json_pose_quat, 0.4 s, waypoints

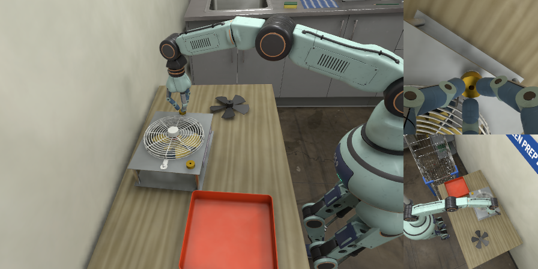R 656 -215 943, 1 0 -100, -100 2 -1, 15, tips 0 -15 147, 14 7 146, -13 7 146. Base. Camera 449 660 1563, 11 -75 -65, -99 -9 -7
{"arm": {"position": [0.656, -0.215, 0.943], "rotation": [0.002, -0.700, 0.714, -0.002], "gripper": 0.015, "thumb": [0.000, -0.015, 0.147], "index": [0.014, 0.007, 0.146], "middle": [-0.013, 0.007, 0.146]}, "base": [0.000, 0.000, 0.000]}

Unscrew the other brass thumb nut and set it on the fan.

{"arm": {"position": [0.656, -0.215, 0.935], "rotation": [0.002, -0.718, 0.696, -0.002], "index": [0.014, 0.007, 0.147], "middle": [-0.014, 0.008, 0.147]}, "base": [-0.001, 0.000, 0.001]}
